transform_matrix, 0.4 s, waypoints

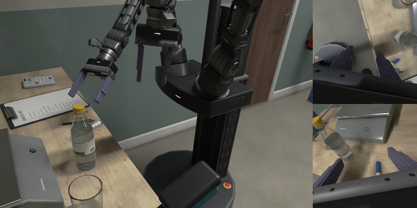R 618 113 154, 69 45 -56, 48 -87 -10, 110. L 478 325 277, 13 4 -99, 86 -50 9, 60. Camera 828 916 581, -46 -74 -49, -86 51 3
right matrix: 0.536 0.483 0.693 0.618 0.201 -0.870 0.450 0.113 0.820 -0.102 -0.563 0.154; gripper: 0.110
left matrix: 0.490 0.862 0.129 0.478 0.867 -0.498 0.038 0.325 0.097 0.093 -0.991 0.277; gripper: 0.060

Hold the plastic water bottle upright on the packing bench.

right matrix: 0.392 0.541 0.744 0.613 0.178 -0.838 0.515 0.156 0.903 -0.069 -0.425 0.155
left matrix: 0.759 0.632 0.159 0.522 0.636 -0.771 0.029 0.283 0.141 0.079 -0.987 0.280
